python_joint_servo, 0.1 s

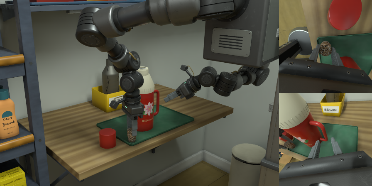R joints 17 24 -83 117 62 -55 5, 435 -72 130, 78 26 -57, 32 -95 0, 36. L joints 78 19 -126 98 -52 -16 -128, 435 171 52, 0 0 -100, 91 -42 0, 37. Torso joints 910. Base. Camera -328 975 588, 63 -70 -32, -74 -67 0
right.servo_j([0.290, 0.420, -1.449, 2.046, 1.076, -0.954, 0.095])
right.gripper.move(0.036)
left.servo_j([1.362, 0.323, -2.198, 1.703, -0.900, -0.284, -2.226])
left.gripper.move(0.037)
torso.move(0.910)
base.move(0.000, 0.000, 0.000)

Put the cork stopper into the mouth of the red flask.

right.servo_j([0.289, 0.420, -1.450, 2.046, 1.077, -0.953, 0.093])
left.servo_j([1.413, 0.338, -2.179, 1.773, -0.942, -0.273, -2.179])
left.gripper.move(0.031)
